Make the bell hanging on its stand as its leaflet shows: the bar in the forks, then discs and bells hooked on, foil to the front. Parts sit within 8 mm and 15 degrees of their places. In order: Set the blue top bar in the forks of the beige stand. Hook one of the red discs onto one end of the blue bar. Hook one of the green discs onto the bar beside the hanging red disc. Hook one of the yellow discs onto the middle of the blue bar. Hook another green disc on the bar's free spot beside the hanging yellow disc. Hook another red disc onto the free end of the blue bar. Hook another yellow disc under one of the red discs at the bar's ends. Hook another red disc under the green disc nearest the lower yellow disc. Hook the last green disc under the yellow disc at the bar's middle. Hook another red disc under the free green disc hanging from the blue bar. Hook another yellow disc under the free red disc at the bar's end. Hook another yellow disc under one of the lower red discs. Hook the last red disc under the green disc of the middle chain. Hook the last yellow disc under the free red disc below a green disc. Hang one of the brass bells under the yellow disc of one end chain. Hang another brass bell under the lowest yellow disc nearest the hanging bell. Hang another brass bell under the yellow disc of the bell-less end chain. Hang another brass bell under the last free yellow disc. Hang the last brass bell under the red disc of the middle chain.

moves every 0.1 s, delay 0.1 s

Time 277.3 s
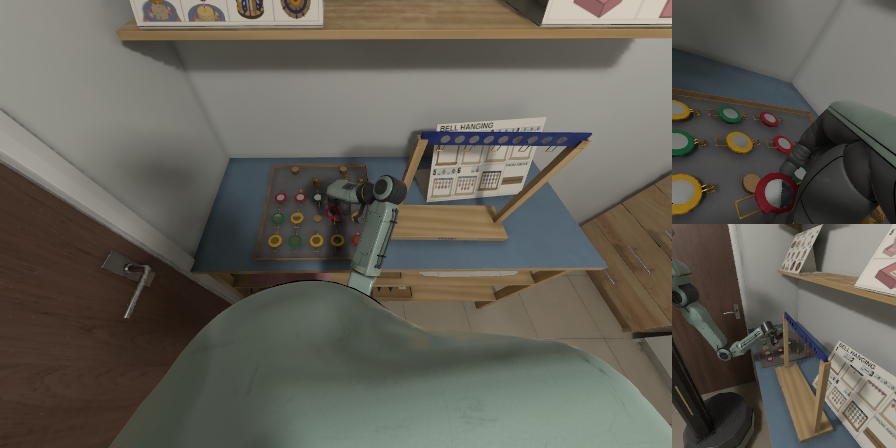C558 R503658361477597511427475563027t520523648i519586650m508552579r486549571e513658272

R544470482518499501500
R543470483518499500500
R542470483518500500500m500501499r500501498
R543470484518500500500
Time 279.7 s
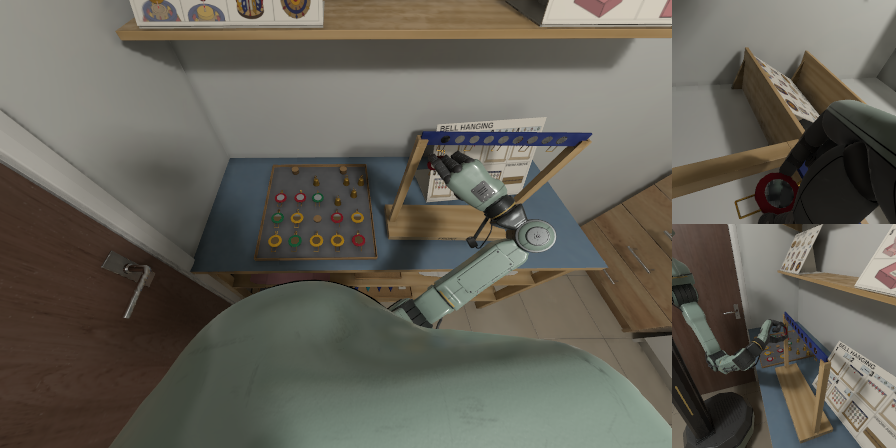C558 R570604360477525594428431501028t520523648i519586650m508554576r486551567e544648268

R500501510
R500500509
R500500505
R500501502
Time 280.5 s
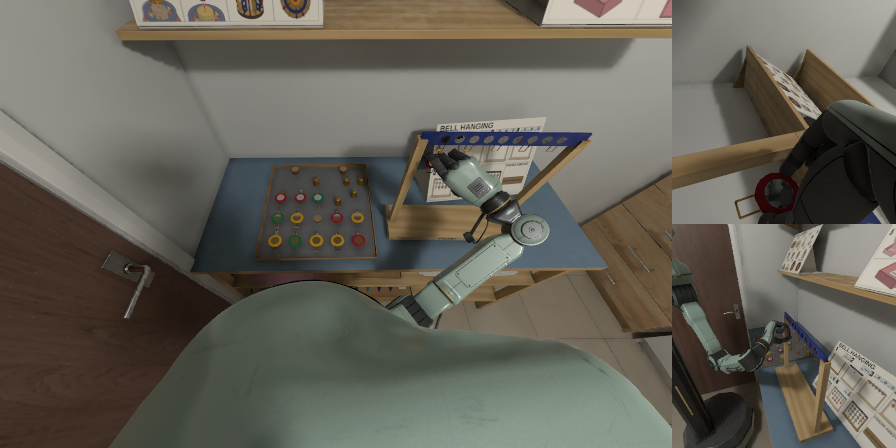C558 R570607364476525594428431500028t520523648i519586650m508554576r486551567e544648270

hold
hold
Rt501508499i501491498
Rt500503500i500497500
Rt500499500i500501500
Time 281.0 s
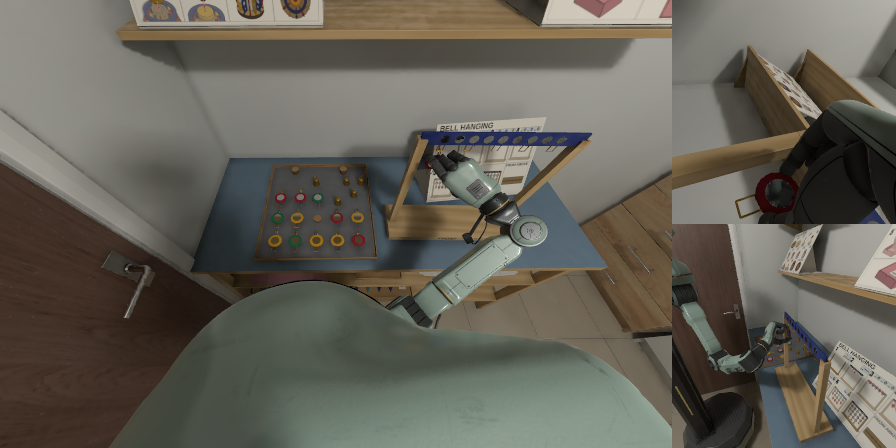C558 R570607364476525594428431500028t520523648i519587650m508554576r486551567e544648270

hold
Rt500499500
Rt500499500i500501500
Rt500497500i500503500
Rt500493500i500508500m500499504r500499504
Rt500491500i500510500m500500507r500497507
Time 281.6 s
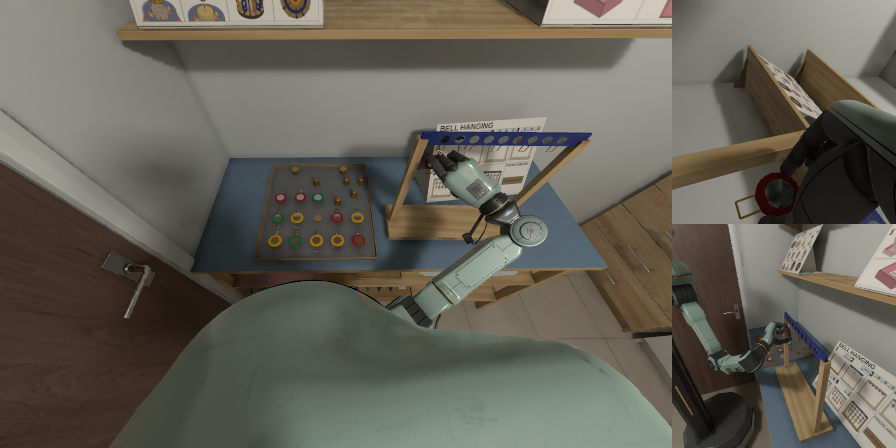C558 R570608364476525594427431500033t519520648i519590650m508554576r486551567e544648270

Rt500492500i500509500m500500507r500497508
Rt500496500m500500507r500499507
Rm500499506r500500505
Rm500499505r500500504
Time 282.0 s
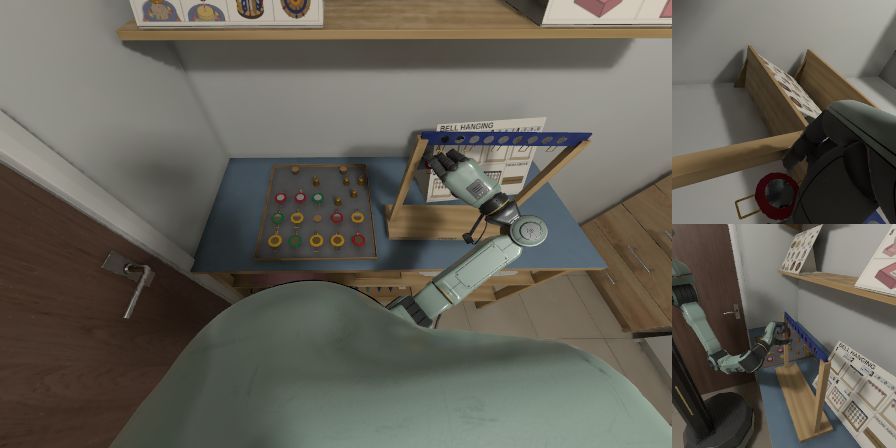C558 R570608364476525594427431500046t519512649i519600650m508553585r486548576e544648270

R500500499m500499503
R500500497m500500502
R499500490
R497501482499500500500
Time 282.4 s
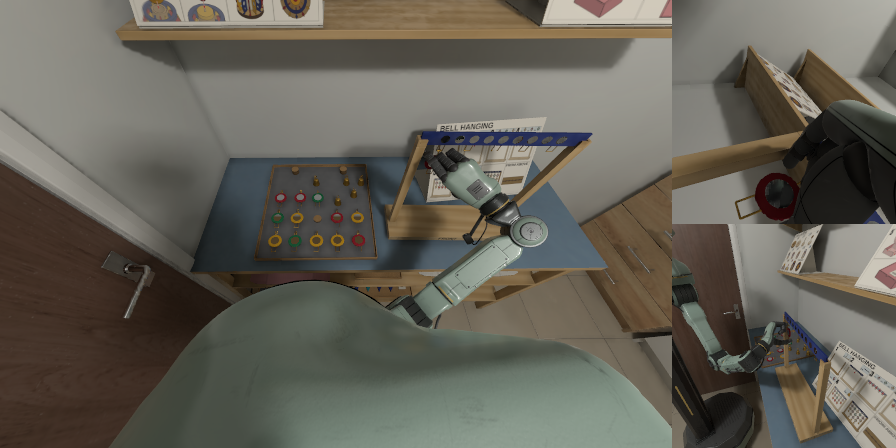C558 R570608363476525594427431500046t519512648i519600650m508552589r486548579e544648269

R486508477494499499500
R473515477488499499500
R461519484484499499500
R454521492482499498500
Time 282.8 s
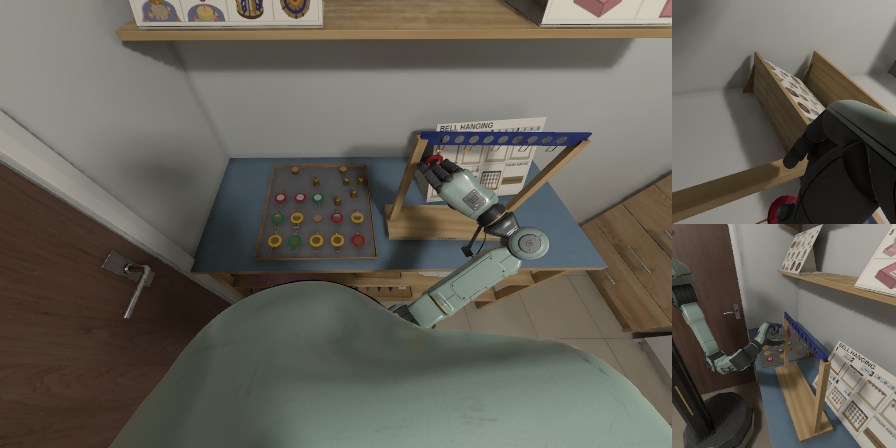C558 R561613353476537590427433508046t519512648i519600650m508553589r486548579e536654263

R452523501482498498500
R453523508482498499500
R453523514482499499500
R454522517483499499500
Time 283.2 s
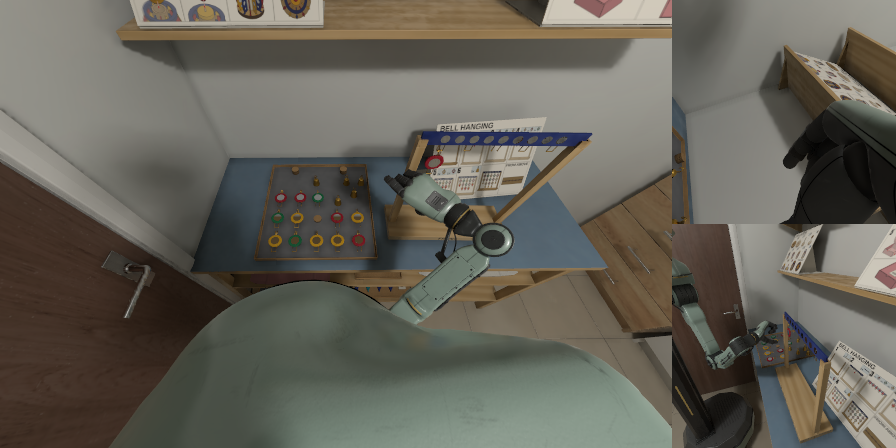C558 R540624354476561576425439525046t519512648i519600650m508553589r486548579e526657264

R454523519483499499500
R455524520483499498500
R455524521482499498500
R455524521482499499500
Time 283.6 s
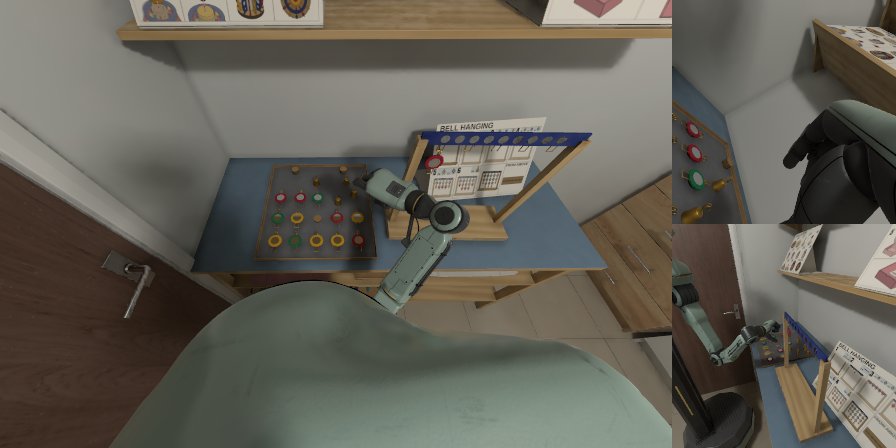C558 R520635361478580556423450540046t519512648i519600650m508553589r486548579e519658269

R456524522482499499500
R457524523481499499500
R458523525481499499500
R461523527482499499500
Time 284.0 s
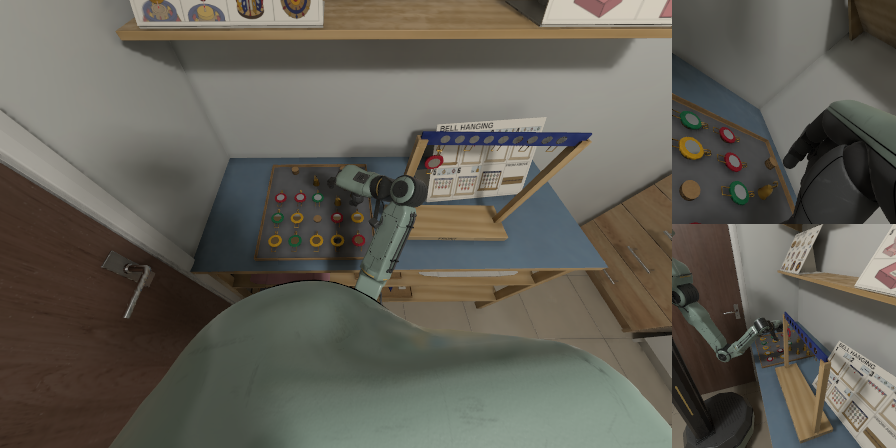C558 R501647370479593531422465551046t519512648i519600650m508553589r486548579e513655280

R464522530482498500500
R467521531482498501500
R474519530483498501500
R480518528485497501500
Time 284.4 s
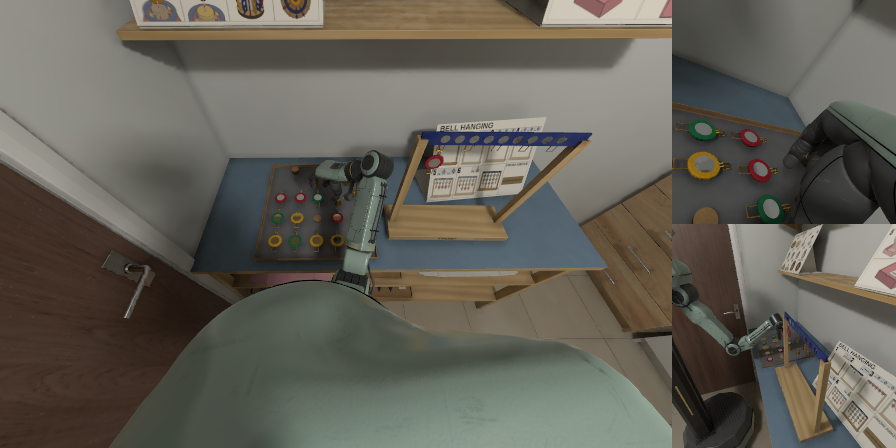C558 R486657381478598502420481557046t519512648i519600650m508553589r486548579e509647295

R486515526487498501500
R491514523488498502500
R494513521488498502500
R498512518489499502500
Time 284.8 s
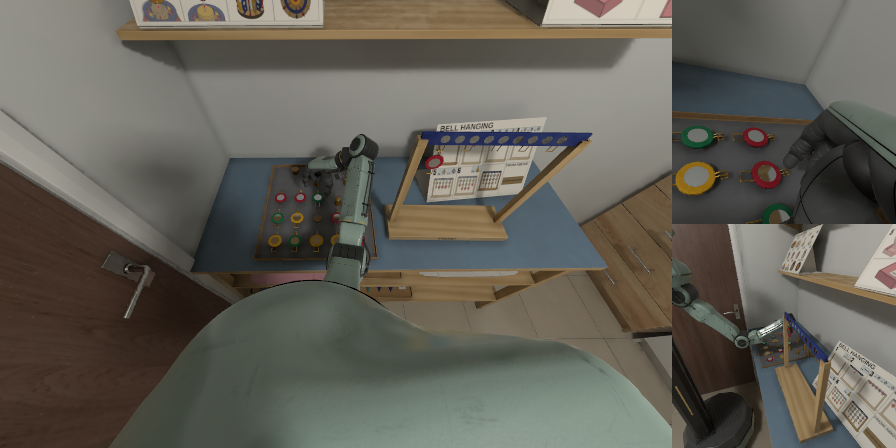C558 R481664391477595480418492557046t519512648i519600650m508553589r486548579e508636309

R502512515490500502500
R505512511491500502500
R507510507493500501500
R506508503496500500500
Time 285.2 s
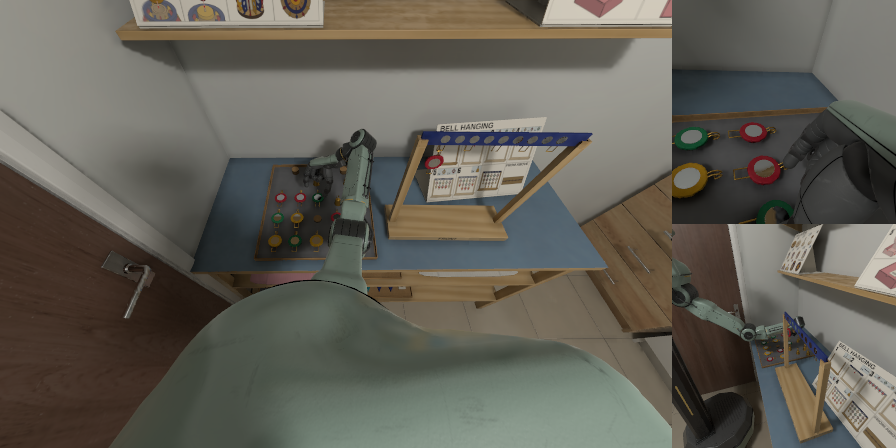C558 R481669396474590464417499556046t519512648i519600650m508553589r486548579e510625319

R502504501498500500500
R500500500
hold
hold
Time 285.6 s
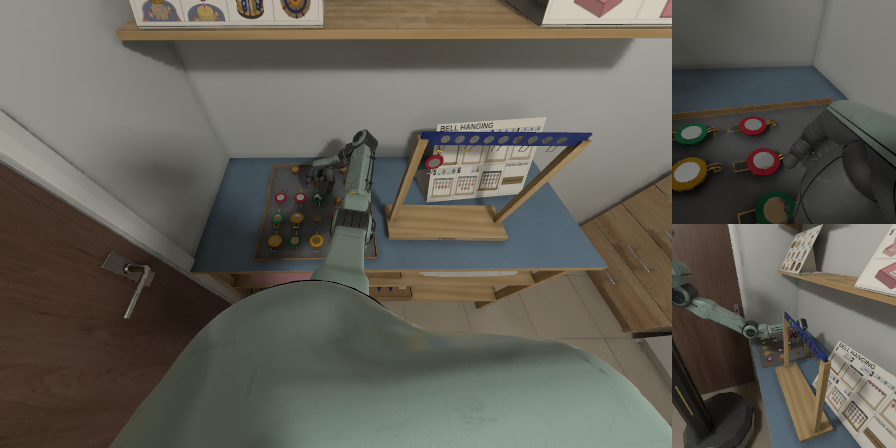C558 R482671396474589462417500556046t519512648i519600650m508553589r486548579e511623320

R500510500501501500500t500504500i500498500
R500520500t500506500i500496500
R500522500
R500518500t500505500i500496500
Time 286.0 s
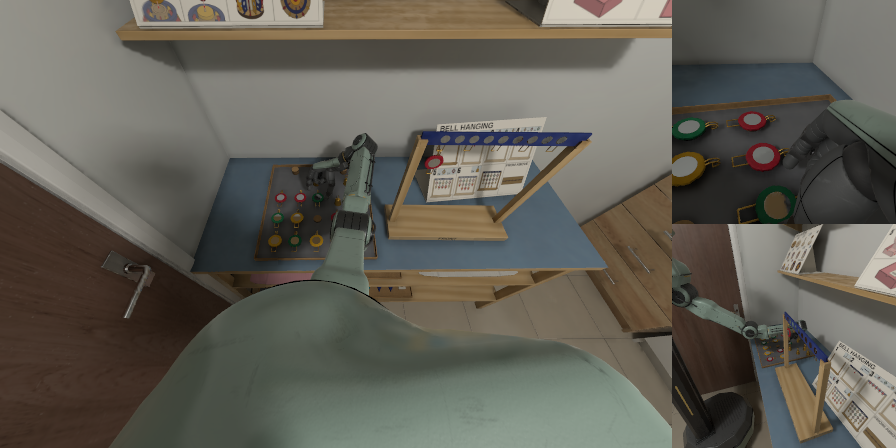C558 R482676396474589462418500557041t519516649i519598650m508553589r486548579e511624320

R500513500t500504500i500495500
R500508500t500504500i500495500
Rt500503500i500494500
R500501500t500503500i500494500
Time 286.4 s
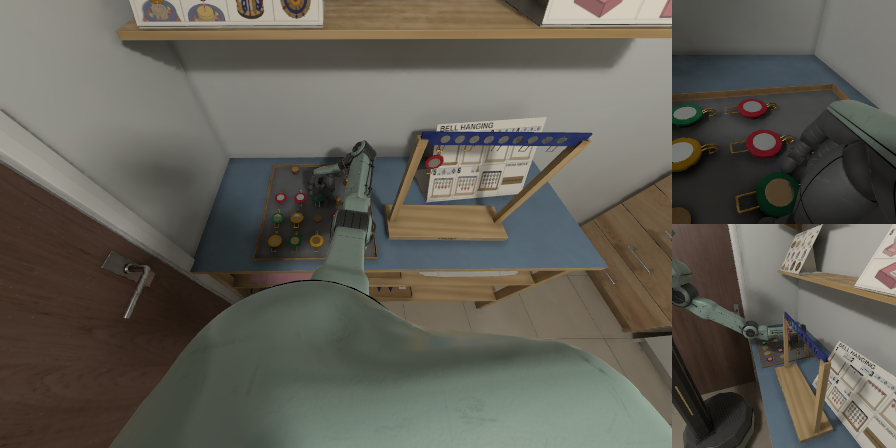C558 R482681396474589463418500557033t519520649i519592650m508553589r486548579e511624320

Rt500503500i500494500
Rt500504500i501493500
Ri500497500
Ri501495499
R499499500t500508499i501491498m500500497r500501497
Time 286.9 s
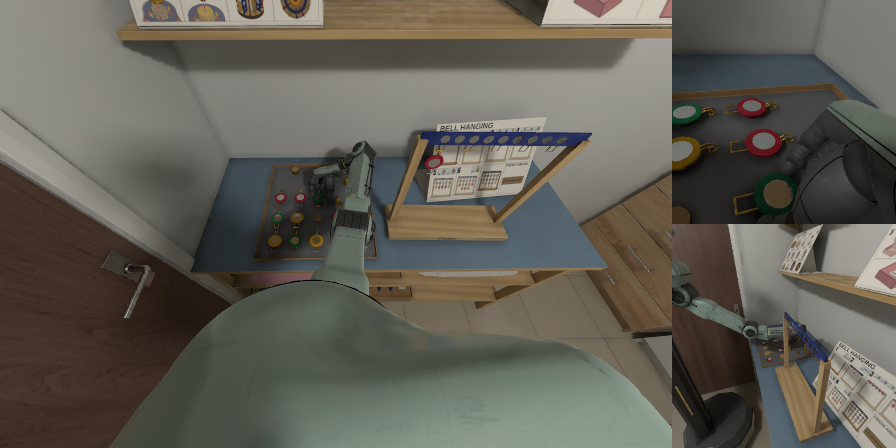C558 R483681396474589463418500557030t520521649i520588651m508553589r486548579e511624320

R499490499t500512498i501488497m500500496r500500496
R499480498501500500500i501489498
R498480492503500499500t501513498i501489498m500500496r500500497
R496486485505499499500m500500496r500500497
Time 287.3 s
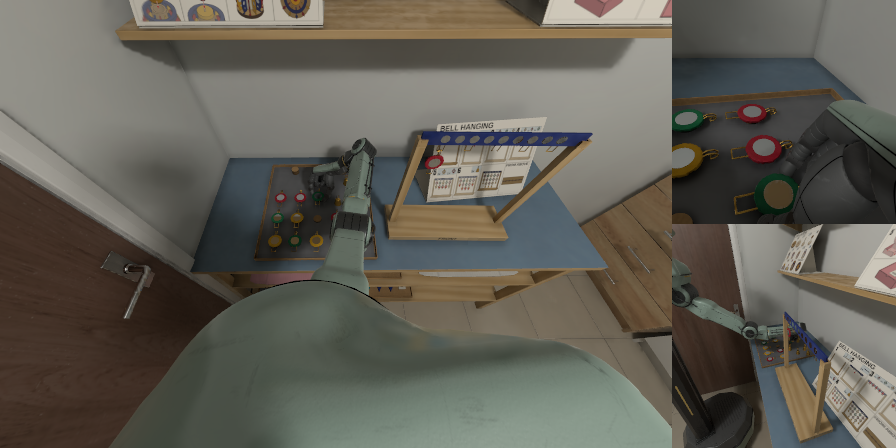C558 R482676396474590464418499557028t520522649i520586650m508553586r486548576e510628317

R495489482506499499500m500500496r500500497
R495490483506499499500m500500496r500501497
R497490482506499499500m500500496r500501497
R502488479507500499500
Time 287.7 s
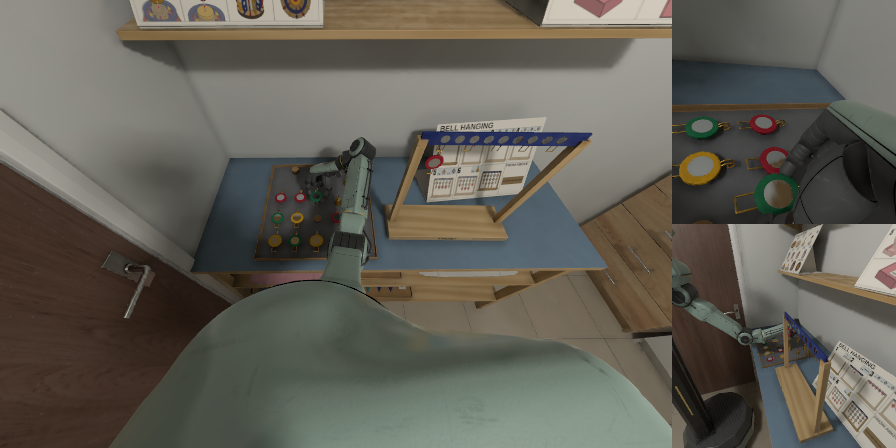C558 R480671389477593473417495556028t520523649i519586650m508553580r486549572e508638307

R506487475509501499500i502488498m500500497r500501497
R508486474509501499500
R512484473510501499500m500501498r500501498
R519482472512501499500
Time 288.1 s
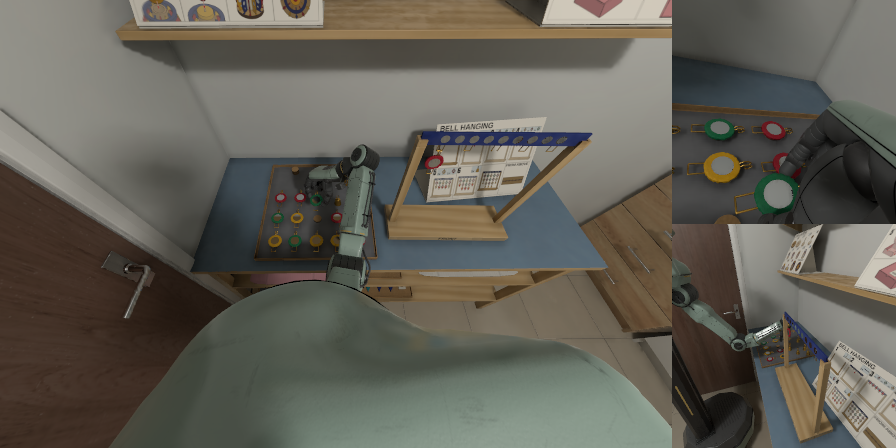C558 R483665379478597487418489556028t520523649i520586650m508553577r486550569e508648294

R525480470514501499500m500501499r500502499
R533478470515501499500
R539477471516501500500
R543477474516501500500
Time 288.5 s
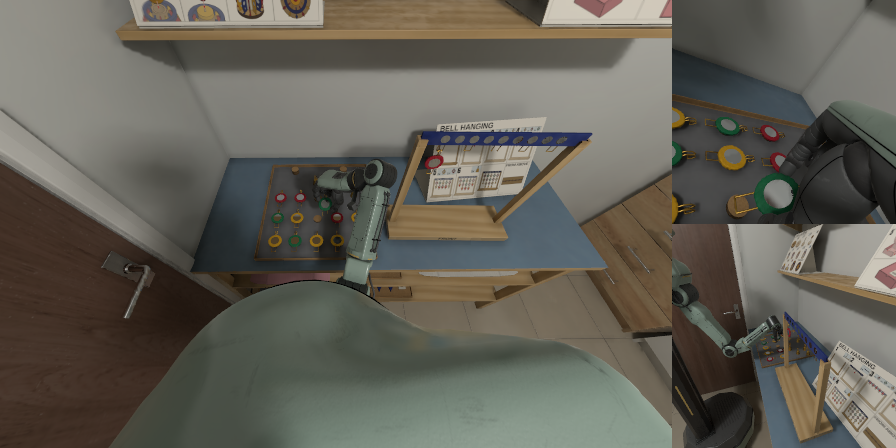C558 R496655367480597511419477554028t520523649i520586650m508554576r486552567e512655279

R545478477515500500500
R546478479515499501500
R546478480515499501500
R547478481514499501500
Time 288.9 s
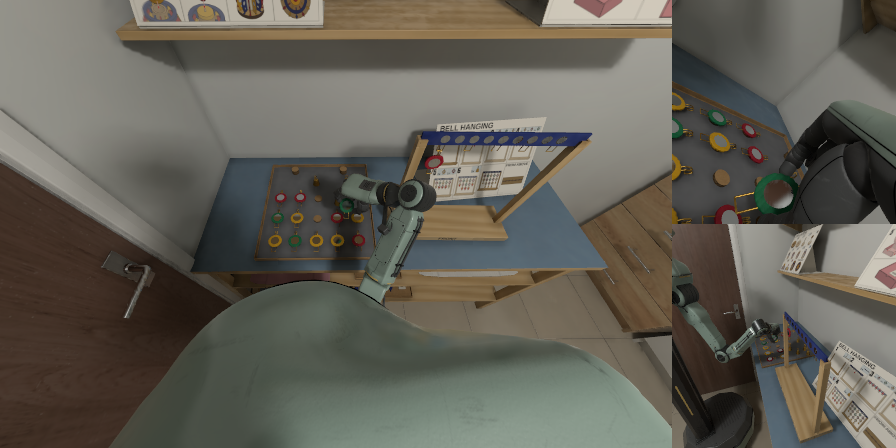C558 R515645357479591535420463547028t520523649i520586650m508554576r486552567e519657271

R548478482514498500500
R548478483514498500500
R547477484514498500500
R547476486514499500500
